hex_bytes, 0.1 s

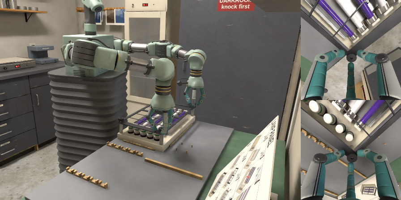R 52 396 861, -1 100 0, 95 1 -30, 37, tips 0 -26 146, 23 14 147, -23 13 147. L 239 393 1187, 0 100 0, -73 0 68, 36, tips 0 26 146, 22 -13 146, -23 -13 147. Base. Camera 1359, 1 30 95, 100 -2 0

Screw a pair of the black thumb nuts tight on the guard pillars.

800800800800800800C0780081A8007E97F28008167EA7FF800800800800800800C068007EC8007E780F7FC811806804800800800
